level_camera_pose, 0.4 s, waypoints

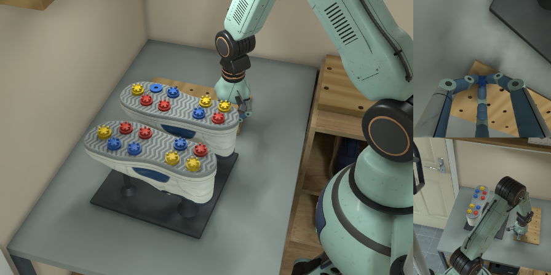R 76 867 968, 1 100 1, -96 0 29, 17, tips 0 -16 147, 15 9 147, -15 8 147. Base. Camera 895, 1 70 72, 100 -1 0
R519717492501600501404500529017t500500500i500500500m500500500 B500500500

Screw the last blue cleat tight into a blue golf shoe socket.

R519708492501600501402500519003t500504499i497498499m504497498
